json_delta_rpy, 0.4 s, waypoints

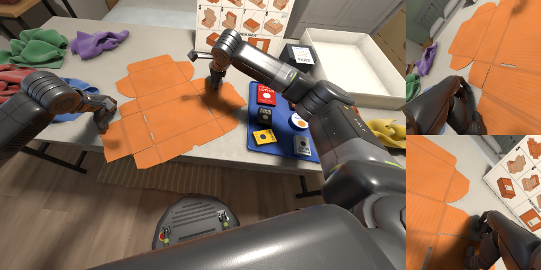R 618 -190 783, -16 -1 -99, 98 -14 -16, 27, tips 16 18 106, 16 76 107, 6 44 74, -10 40 66, -21 39 60. L 511 231 785, -12 17 -98, -94 28 17, 27, tips 16 -18 106, 16 -76 107, 6 -44 74, -10 -40 66, -21 -39 60. Base. Camera 144 -16 1246, 46 -14 -88, -22 -97 4

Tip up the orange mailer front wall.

{"right": {"position": {"x": -0.4, "y": -0.5, "z": -4.5}, "rotation": {"roll": 0.1, "pitch": 0.0, "yaw": 0.0}, "thumb": {"thumb_x": -0.1, "thumb_y": 0.0, "thumb_z": -0.1}, "index": {"index_x": 0.0, "index_y": -0.2, "index_z": 0.0}, "middle": {"middle_x": 0.0, "middle_y": -0.4, "middle_z": 0.0}, "ring": {"ring_x": -0.1, "ring_y": 0.1, "ring_z": -0.2}, "little": {"little_x": 0.4, "little_y": -0.3, "little_z": 0.2}}, "left": {"position": {"x": -0.2, "y": 0.5, "z": -5.2}, "rotation": {"roll": 0.0, "pitch": 0.1, "yaw": 0.0}, "thumb": {"thumb_x": -0.1, "thumb_y": 0.0, "thumb_z": -0.1}, "index": {"index_x": -0.1, "index_y": 0.2, "index_z": 0.0}, "middle": {"middle_x": 0.0, "middle_y": 0.0, "middle_z": 0.5}, "ring": {"ring_x": -0.1, "ring_y": -0.3, "ring_z": -0.3}, "little": {"little_x": 0.7, "little_y": 0.0, "little_z": -0.5}}}
